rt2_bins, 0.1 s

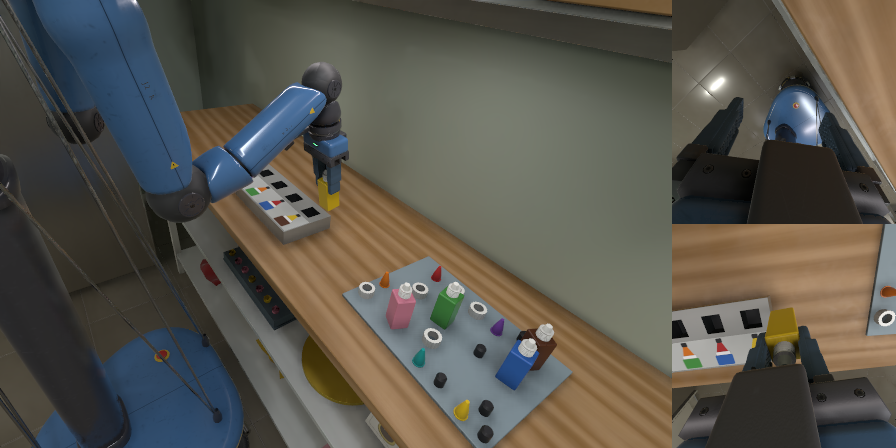R 468 -192 160, 17 0 -99, 2 -100 0, 35. L 227 449 116, 2 4 -100, 66 -75 -1, 94. Base. Camera 10 -745 555, 55 61 -57, 78 -61 10

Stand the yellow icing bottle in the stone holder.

0 129 147 126 130 131 127 173 128 128 128 128 128 128 0 128 128 128
